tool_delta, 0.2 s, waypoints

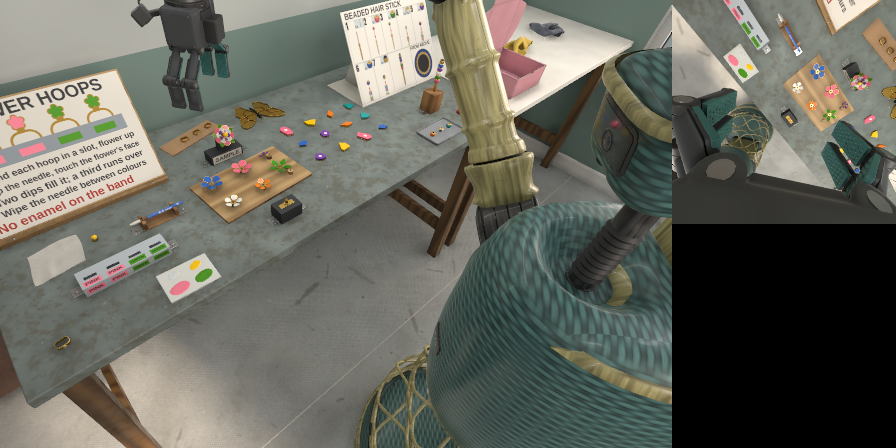R -212 362 655, 0 100 0, 17 0 99, 112. Base. Camera 706, 5 72 69, 100 -7 0

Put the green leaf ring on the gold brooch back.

R490529527500500508500 B500500500
